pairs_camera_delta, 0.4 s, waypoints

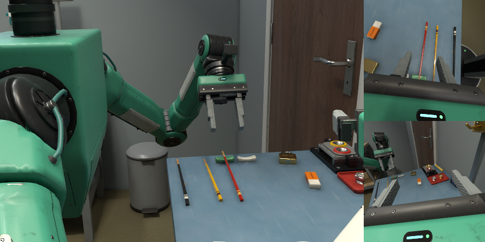R 255 -4 475, 23 -17 96, 97 -3 -24, 110. L 101 9 879, 7 89 -44, -100 6 -5, 52. Camera 369, -3 -96 -29

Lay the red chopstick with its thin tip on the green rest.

R: position x=+0 y=+0 z=+0 rotation rx=-0.1 ry=+0.0 rz=-0.1 | L: position x=-3 y=-36 z=+31 rotation rx=+0.1 ry=+0.4 rz=+0.2 grip=+36
